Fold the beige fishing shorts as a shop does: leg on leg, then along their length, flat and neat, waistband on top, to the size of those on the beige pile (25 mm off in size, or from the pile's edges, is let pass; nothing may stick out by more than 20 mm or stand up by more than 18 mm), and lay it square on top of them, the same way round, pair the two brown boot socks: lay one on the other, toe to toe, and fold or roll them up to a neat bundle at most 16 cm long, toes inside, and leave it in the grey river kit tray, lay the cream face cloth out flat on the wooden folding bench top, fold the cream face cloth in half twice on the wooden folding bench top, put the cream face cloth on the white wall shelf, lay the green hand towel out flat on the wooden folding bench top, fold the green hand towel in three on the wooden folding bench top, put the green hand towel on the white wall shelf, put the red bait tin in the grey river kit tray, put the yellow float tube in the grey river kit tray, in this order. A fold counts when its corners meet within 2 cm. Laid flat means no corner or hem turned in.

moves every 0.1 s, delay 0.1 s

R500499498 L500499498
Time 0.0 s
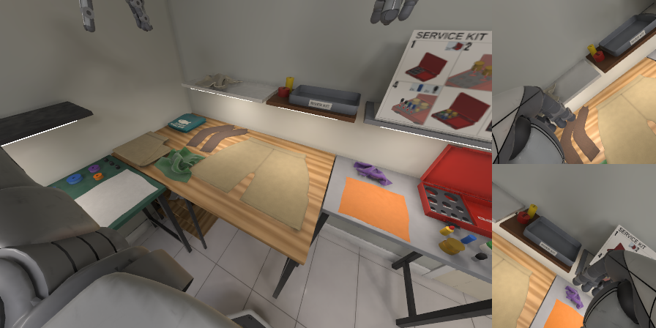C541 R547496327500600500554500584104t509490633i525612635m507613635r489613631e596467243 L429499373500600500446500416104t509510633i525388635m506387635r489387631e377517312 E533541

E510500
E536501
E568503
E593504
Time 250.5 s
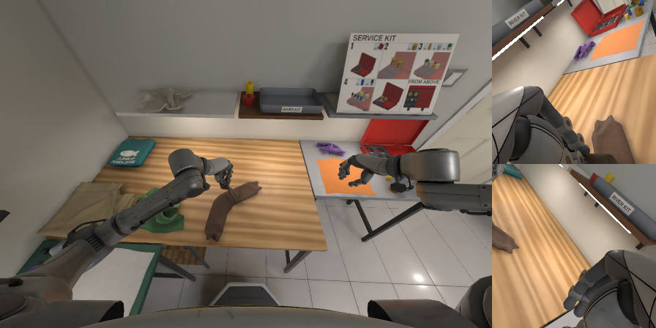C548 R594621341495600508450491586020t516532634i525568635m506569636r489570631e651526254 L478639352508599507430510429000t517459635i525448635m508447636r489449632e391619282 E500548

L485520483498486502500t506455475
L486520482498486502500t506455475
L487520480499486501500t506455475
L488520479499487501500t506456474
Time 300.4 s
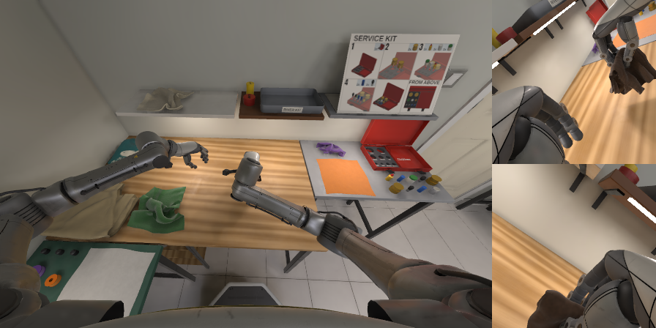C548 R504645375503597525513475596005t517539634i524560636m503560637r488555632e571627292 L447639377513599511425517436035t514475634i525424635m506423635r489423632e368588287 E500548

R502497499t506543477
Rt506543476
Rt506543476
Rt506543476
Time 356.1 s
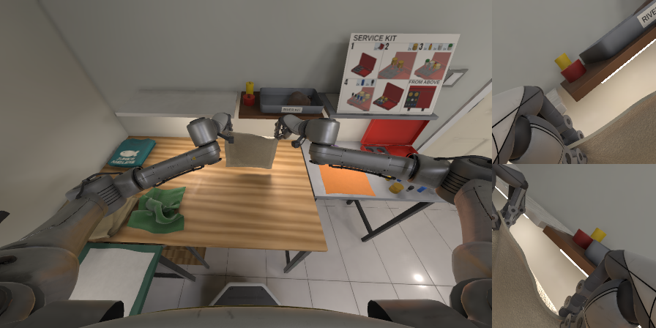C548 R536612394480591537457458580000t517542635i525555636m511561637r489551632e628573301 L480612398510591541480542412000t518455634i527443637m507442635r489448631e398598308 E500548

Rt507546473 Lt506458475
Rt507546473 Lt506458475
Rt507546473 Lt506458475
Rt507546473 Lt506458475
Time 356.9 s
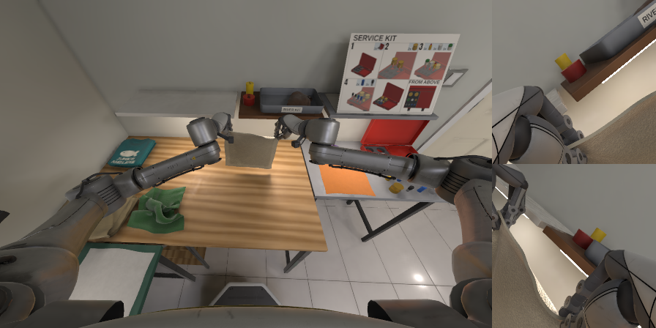C548 R536612394480591537457458580000t517542635i525555636m511561637r489551632e628573301 L480612398510591541480542412000t518455634i527443637m507442635r489448631e397598308 E500548

Rt507546473 Lt506458475
Rt507546473 Lt506458475
Rt507546473 Lt506458475
Rt507546473 Lt506458475
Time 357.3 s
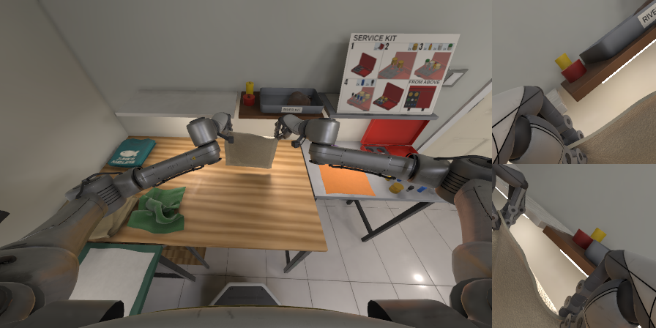C548 R536612394480591537457458580000t517542635i525555636m511561637r489551632e628573301 L480612398510591541480542412000t518455634i527443637m507442635r489448631e397598308 E500548

Rt507546473 Lt506458475
Rt507546473 Lt506458475
Rt507546473 Lt506458475
Rt507546473 Lt506458475
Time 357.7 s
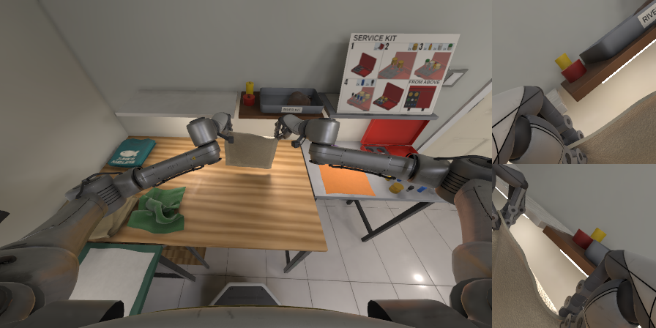C548 R536612394480591537457458580000t517542635i525555636m511561637r489551632e628573301 L480612398510591541480542412000t518455634i527443637m507442635r489448631e397598308 E500548

R500500499t507546473 L499500498t506458475
R500503498t507546473 L499504497t506458475
R501508496t507546473 L500508496t506458475
R502514493t507546473 L501514494t506458475
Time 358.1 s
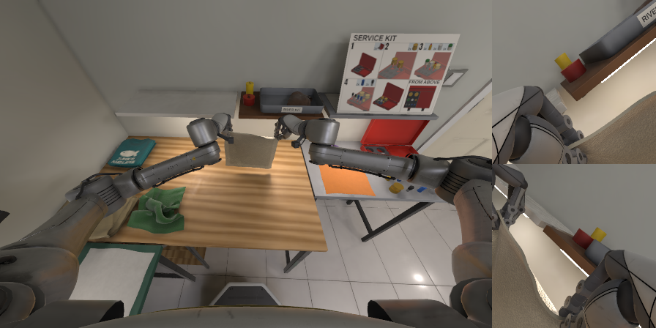C548 R536613394480591537457458580000t517542635i525555636m511561637r489551632e627573301 L480612398510591541480542412000t518455634i527443637m507442635r489448631e397599308 E500548

R502518491t507546473 L501518491t506458475
R502519490t507546473 L501520489t506458475
R501519489t507546473e500514493 L500520488t506458475
R499521487t507546473e499515493 L499521487t506458475
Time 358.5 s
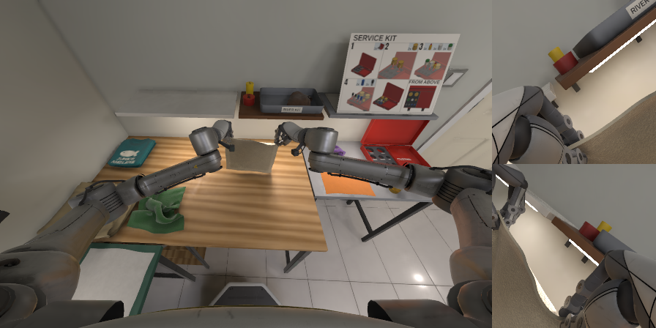C548 R537620391480591537457458580000t517542635i525555636m511561637r489551632e628579298 L481619395510591541480542412000t518455634i527443637m507442635r489448631e398604304 E500548

R499522485t507546473 L498521485t506458475
R499522483t507546473 L498522483t506458475
R498522480t507546473 L497523480t506458475e496512485
R498523478t507546473 L497523478t506458475
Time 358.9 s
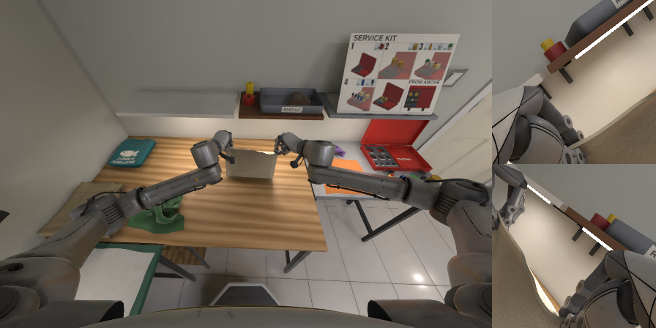C548 R536629385480591537457458580000t517542635i525555636m511561637r489551632e628586293 L481629389510591541480542412000t518455634i527443637m507442635r489448631e397610298 E500548

R498523477499501499500t507546473 L497523477t506458475
R498523476t507546473 L497523476t506458475
R498523475t507546473 L497523475t506458475
R498523474t507546473 L497523474t506458475
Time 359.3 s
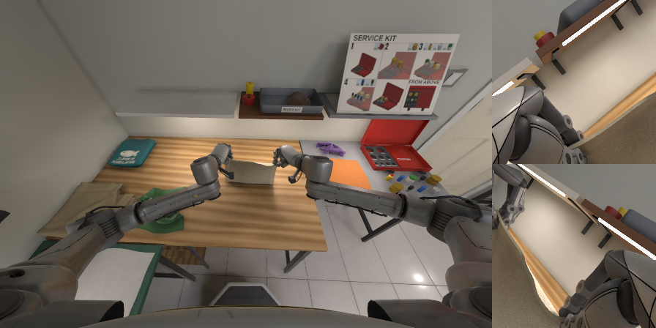C548 R536639376480591537458459581000t517542635i525555636m511561637r489551632e628595286 L480639380510591541480542412000t518455634i527443637m507442635r489448631e395616290 E500548

R498522475t507546473e499516484 L497522475t506458475e496511480
R498521476t507546473 L497522476t506458475e496509481
R498521477499501499500t507546473 L497522477t506458475
R498522476t507546473 L497521476t506458475
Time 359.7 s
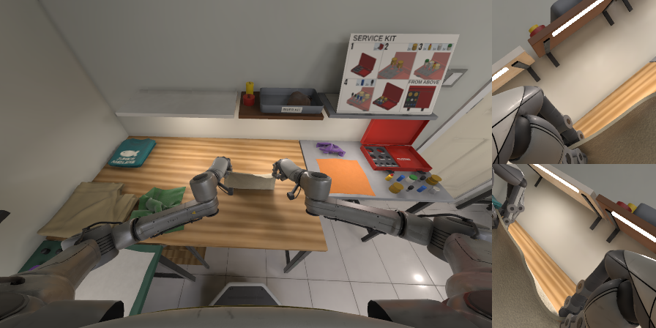C548 R535649366481591537458458581000t517542635i525555636m511561637r489551632e628603278 L479649370510591541480542412000t518455634i527443637m507442635r489448631e394621281 E500548

R498521475t507546473 L497521476499500501500t506458475
R498521475t507546473 L497521476t506458475
R499521476t507546473 L497520476t506458475e497507480
R499520477499499500500t507546473 L497520476t506458475e496506480
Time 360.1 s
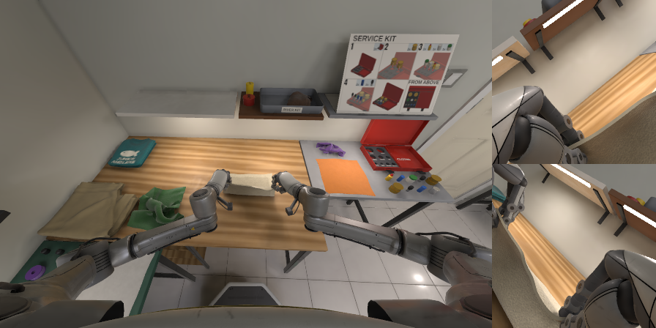C548 R534658356482591536458459581000t517542635i525555636m511561637r489551632e627610269 L478658361509591541480542411000t518455634i527443637m507442635r489448631e393626271 E500548

R499519477t507546473 L497519477499500500500t506458475e497506481
R498518478499500499500t507546473 L497517479t506458475e498506481
R499516480t507546473 L497516480t506458475e498505483
R499513482t507546473 L497514481t506458475
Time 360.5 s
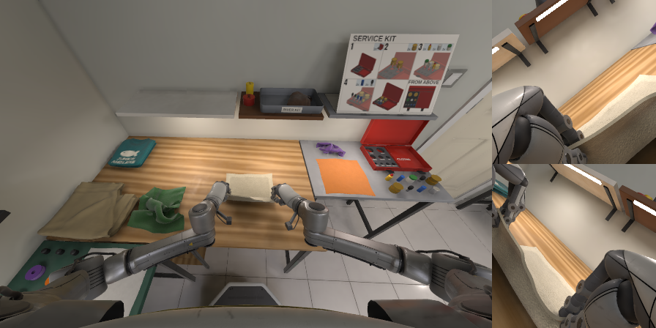C548 R533666347482592535458460581000t517542635i525555636m511561637r489551632e625615261 L477666351509591540480541411000t518455634i527443637m507442635r489448631e392629263 E500548

R499512484499500500500t507546473 L498512483t506458475
R499511485t507546473 L498511485t506458475
R499510486t507546473e499503491 L498510486t506458475
R499509487499500499500t507546473 L498509487t506458475
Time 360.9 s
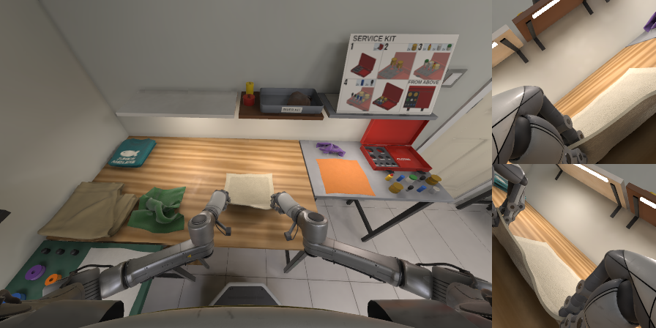C548 R533672340482592534458461582000t517542635i525555636m511561637r489551632e624619254 L477672344509591540480541411000t518455634i527443637m507442635r489448631e392631256 E500548

R500508488t507546473 L498508488t506458475
R500505491t507546473 L498505491t506458475
R500503494t507546473 L498502495t506458475
Rt507546473 L499501497t506458475
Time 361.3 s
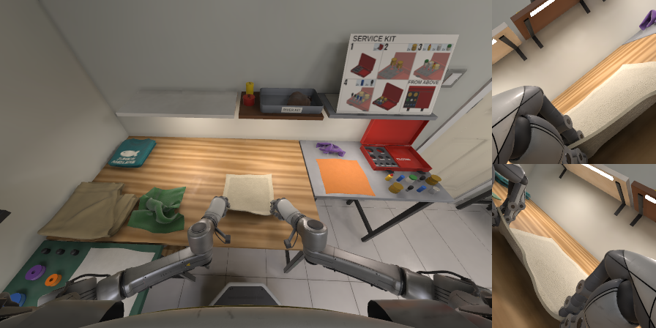C548 R532675335482593534458462582000t517542635i525555636m511561637r489551632e624620251 L476675339509591540480541411000t518455634i527443637m507442635r489448631e392632252 E500548

Rt507546473 L499500499t506458475
Rt507546473 Lt506458475
Rt507546473 Lt506458475
Rt506545474m495483491 Lt506459476i491528486m498511494
R501499499t504531485i496485493m495490494r500506500 Lt503473486i495517492m499504497r499494501
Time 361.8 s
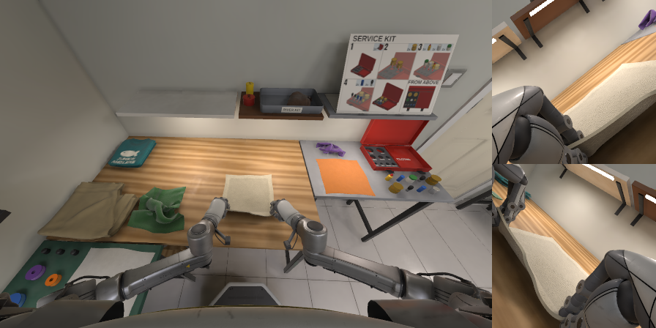C548 R532676334482593533458462582000t517542635i525555636m511561637r489551632e624620250 L476676339509591540480541411000t518455634i527443637m507442635r489448631e392632251 E500548

Rt500504496i499506500m496502497r500512500 L499498499t499498497i498498499m499492500r500488500
R501498498t498487500i499511499m497511499r500524502 L499498498t497516500i497485499m500485500r500476502
R501498498t497484500i500519500m498513500r500517500 L498498498t497520501i496484499m500485501r500483500
R501498498t497484501i499517499 L499498498t497519501i497484498
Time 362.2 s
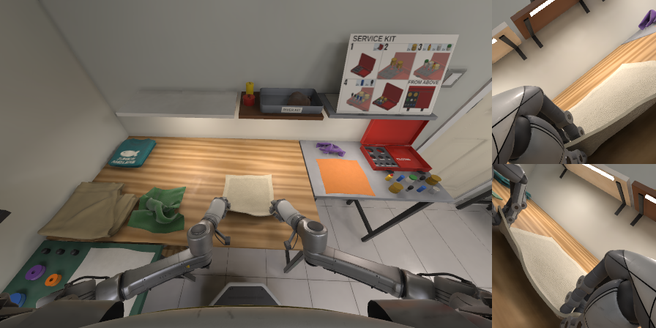C548 R533676334482593533458462582005t517541633i525561636m507564635r489564632e624620250 L476676338509591540480541411004t517457633i527438636m506435634r489435632e391632250 E500548

R501499498t499494500i500508500m499504500 L500499498t499507501i499494500m500497501
R500499498 L500499498r500500499
R500499498t500501500i500498500m500499500 L499499498t500498500i501502501m500501500
R500498497 L499499498
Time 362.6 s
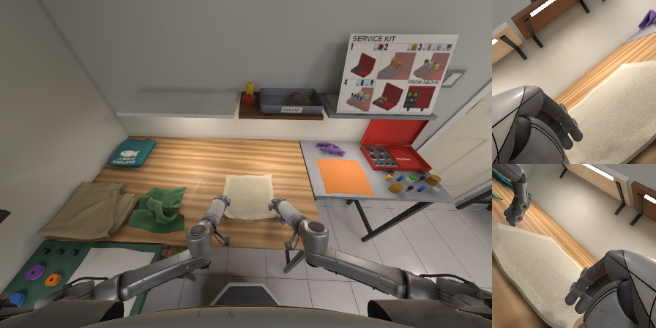C548 R533676334483593533458462582032t515527634i525575636m506574635r489574631e624620249 L476675338509591540480541411032t515474635i524425635m506426636r489426631e391632250 E500548

Ri500499500 L499499498i500501500
hold
L500499499
L500499499
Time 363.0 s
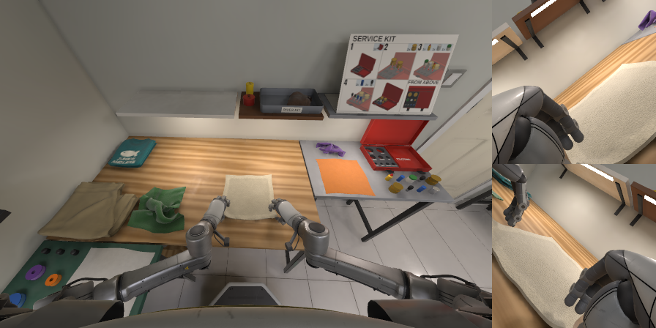C548 R533675333483593533457462582030t515527634i525574636m506574636r489574631e625620249 L476675337509591540480541411030t515472634i525426636m506426635r489426631e391632250 E500548

hold
R500499499
hold
R499500499 L498500499
R498500499
L498500499
hold
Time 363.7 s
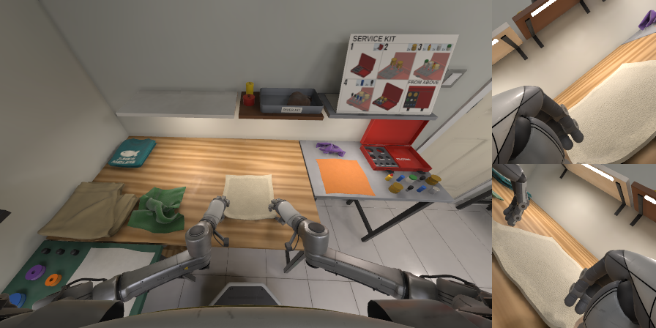C548 R533676333483593533457462582030t515527634i525574636m506574636r489574631e624620249 L475675337509591540480541411030t515472634i525426636m506426635r489426631e391632249 E500548

hold
hold
R501499497 L500499496e498499502
R502498494 L499498493
R503497491 L498497490
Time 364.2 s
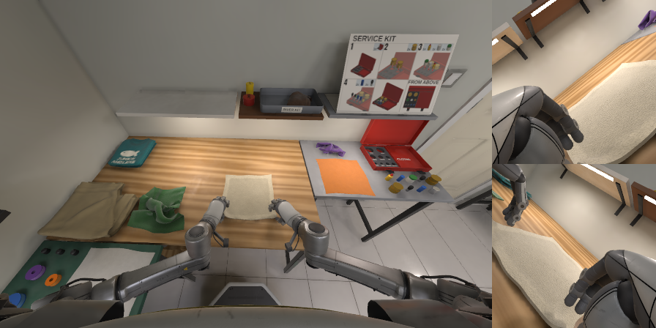C548 R533675332482593533457462582030t515527634i525574636m506574636r489574631e624620249 L475675336509591540480541411030t515472634i525426636m506426635r489426631e390631249 E500548

R505496489 L497496488
R506496489 L496495488
R507493491 L495493490
R507489493498503499500 L494489493498501500500
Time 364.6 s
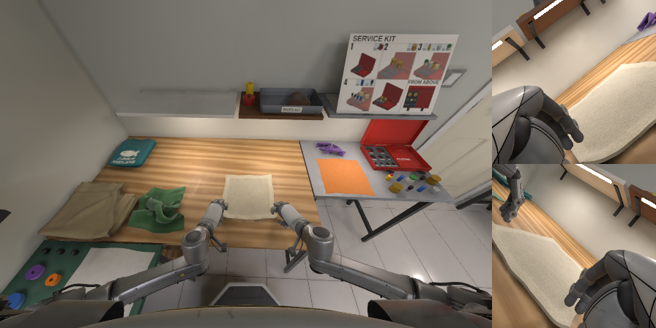C548 R535674329482593533457462582030t515527634i525574636m506574636r489574631e627618245 L473673332509591540480541411030t515472634i525426636m506426635r489426631e388631246 E500548

R507484494496506498500 L492485495495501501500
R507478494494507497500e510487513 L490478496494502502500e484486514
R508474495494507497500e510486515 L488474498494502502500e481483517
R509473499494508497500e508488515 L488473501494502501500e483482519
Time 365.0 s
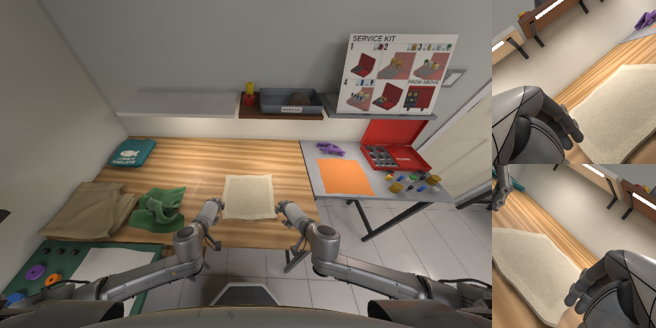C548 R539665326488595528465470588030t515527634i525574636m506574636r489574631e631613248 L469665330508594532477533409030t515472634i525426636m506426635r489426631e381625250 E500548

R510475502494508498500e505491516 L488474505493501502500e485483522
R511476508494509498500e504491519 L488475511493500502500e488482527
R512476515494510498500 L488476519493500502500
R514476522494510498500 L488477527492500502500
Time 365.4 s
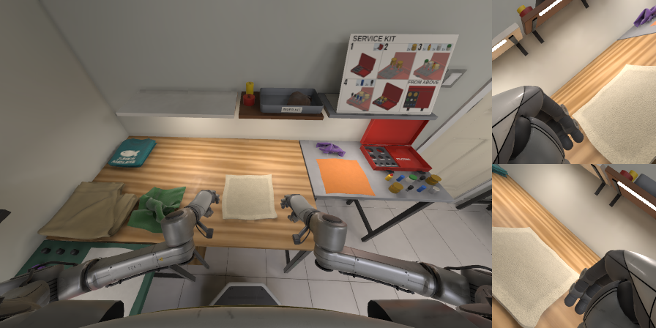C548 R544655329493598520476479595030t515527634i525574636m506574636r489574631e633609256 L464655335506597523475524406030t515472634i525426636m506426635r489426631e375617261 E500548

R515477527495509498500 L488477531493500502500
R513481525496508498500 L489481528494500502500
R509486518497506498500 L492486521496500502500
R504491509 L495491511
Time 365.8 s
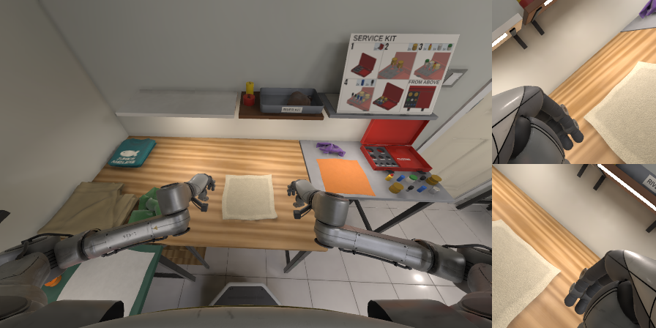C548 R550648338497599515486485598030t515527634i525574636m506574636r489574631e633605263 L460648345504599514475514404030t515472634i525426636m506426635r489426631e373610271 E500548

L499496502500500500500
R500499499500500500500
hold
hold
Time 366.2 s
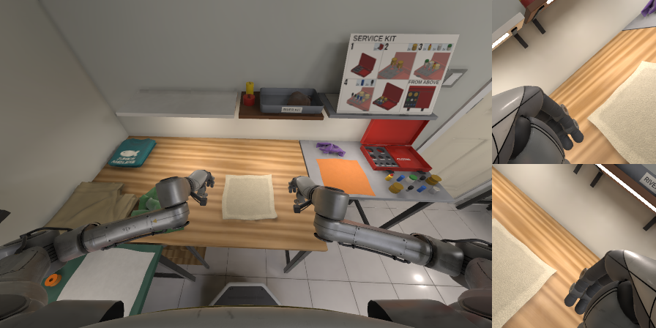C548 R550647339498599514487486598030t515527634i525574636m506574636r489574631e633604266 L459646347504599513475514404030t515472634i525426636m506426635r489426631e373608274 E500548

R500499499
hold
R498500505t500498500i500502500m500503500r500503500e498498508 L501500505t500503500i500497500m500497500r500497500
R494501517499500500500 L505501514499499500500
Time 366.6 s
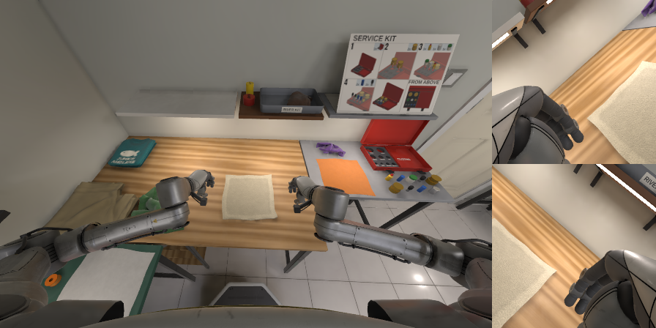C548 R550647339498599514487486598030t515527634i525574636m506574636r489574631e633604266 L459647347504599513475514404030t515472634i525426636m506426635r489426631e373608274 E500548

R490504531i500502500 L509504526498498500500i500498500m500498500e515499525
R486506544498501500500 L512507537497497501500
R484508549497501499500 L514509542497497501500
R484509547497500499500 L514509540498496500500
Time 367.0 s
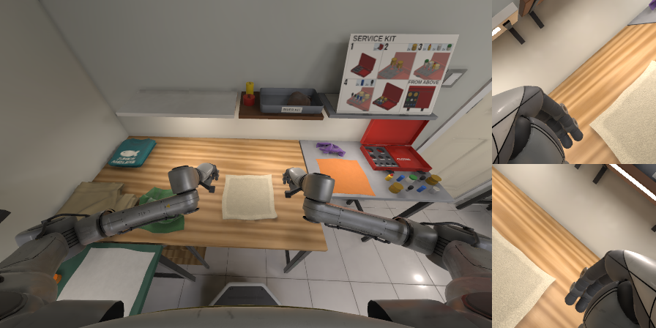C548 R546649354498599511488489599035t514526634i525576636m506576636r489577631e628605276 L463649359502600510478510403035t514475634i525424636m506424635r489423631e379608283 E500548

R485511541498500500500e475501532 L514510535498496500500
R486512536498501500500e476500528 L513511531498496501500
R487513532498501500500 L512513527498497501500
R487514529498501500500 L511515523498497500500
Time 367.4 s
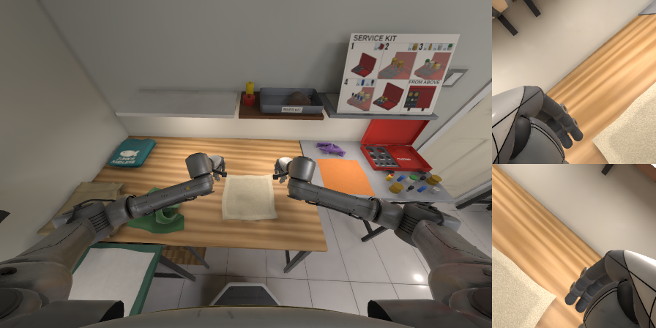C548 R539656373499600505489495599035t514526634i525576636m506576636r489577631e614606292 L470655376501600505483505401035t514475634i525424636m506424635r489423631e393610295 E500548

R488516524498500500500 L510517519498496500500
R489518520 L509519516499496501500
R490521516499500500500 L509521513499497501500e521504509
R490524513 L509523511499497500500e520505508
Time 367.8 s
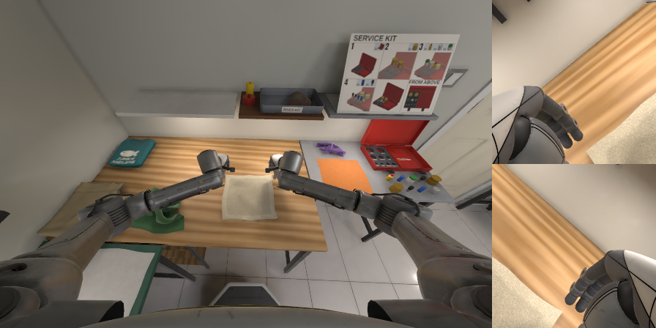C548 R534664382499600502489498599035t514526634i525576636m506576636r489577631e605608298 L474664383500600501488501401035t514475634i525424636m506424635r489423631e402612300 E500548

R492523510499500500500 L507523508499497500500
R495521506 L504521505
R498517502500500500500 L501516502500499500500
R499515499 L500514499
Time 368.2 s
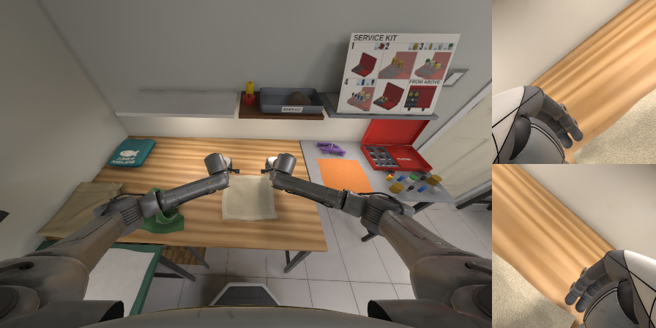C548 R532672386499600500489500599035t514526634i525576636m506576636r489577631e600610299 L476672386500600500491500400035t514475634i525424636m506424635r489423631e407613301 E500548

R500512499 L500512498
R500511498e495502501 L500510499
R500508499 L500508499
R500504499 L500505499
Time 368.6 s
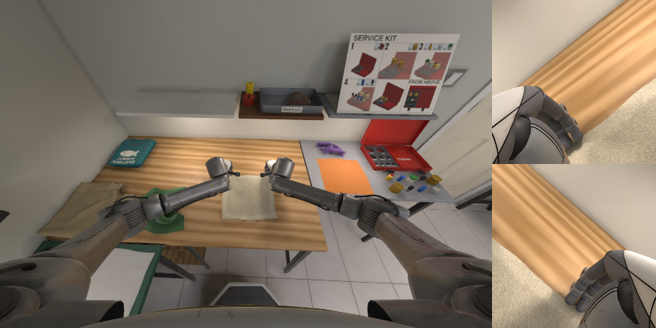C548 R532678386500600500489500599035t514526634i525576636m506576635r489577631e598612299 L476677386500600500492500400035t514475634i525424636m506424635r489423631e409616300 E500548

R500503499
L500502499
Ri500501500
hold
Lt500499500
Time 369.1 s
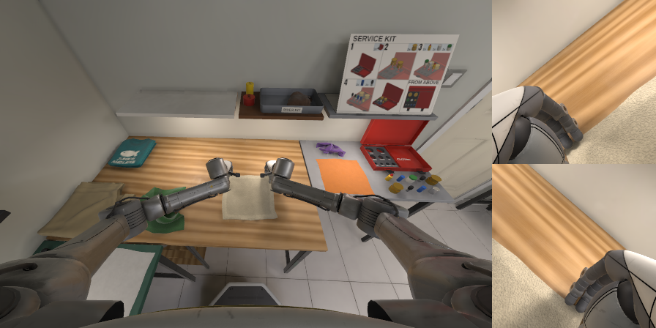C548 R531678387499600500489499599035t514525634i525575635m506576635r489577631e597613299 L476678387500600500492500400035t514475634i525424635m506424635r489423631e410616300 E500548

R500503498t501504500i500497500m500497500r500496500 L500502498t501497500i500504500m500503500r500503500
R501503497t501506500i500496500m500495500r500495500 L500502497t501495500i500505500m500505500r500505500
R501503496r500495500 L499502496i500505500
R501503495t501506500i500496500m500495500r500495500 L499502495t501496500i500506500m500505500r500505500
R501503495t501505500i500496500m500495500r500495500 L499502496t501496500i500506500m500505500r500505500
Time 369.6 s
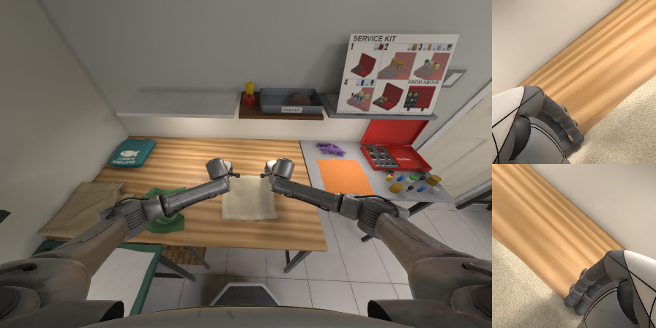C548 R532678386499600501489499599027t515529634i525572635m506571635r489572631e598613299 L476678386500600500491500400027t515471634i525428636m506429635r489428631e410616300 E500548

R500503495t501505500i500496500m500495500r500495500 L499502496i500506500r500505500
R500503496t501505500i500495500m500495500r500495500 L499502496t500497500i500506499m500505500r500505500
R500503496t501505500i500495500m500495500r500495500 L499502495t501497500i500506499m500505500r500505500
R501503495t501505500i500495500m500495500r500495500 L499502495t500497500i500506500r500505500
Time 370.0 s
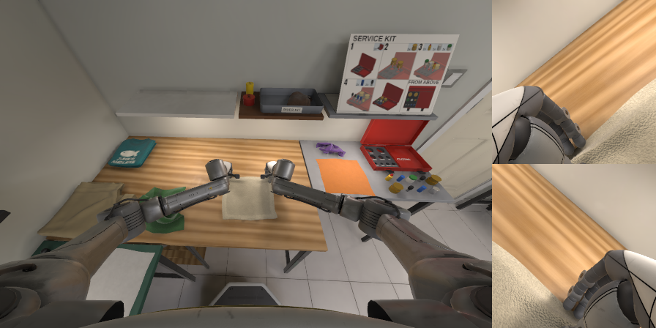C548 R532678385499600501489499599017t516534635i525567635m506566635r489565632e598613298 L476678385500600500491500400016t516467634i525435635m506434635r489434631e409617299 E500548

R501503495t501505500i500495500m500495500r500494500 L500502496t500497500m500505500r500505500
R501503495t501505500i500495500m500495500r500494500 L500502496t500498500i500505500m500504500r500505500
R501503496t501505500i500495500m500495500r500494500 L499502495t500497501i500506500m500505501r500505500
R501503496t501505500i500495500m500494500r500494500 L499502495t500497501i500506500m500505500r500505500
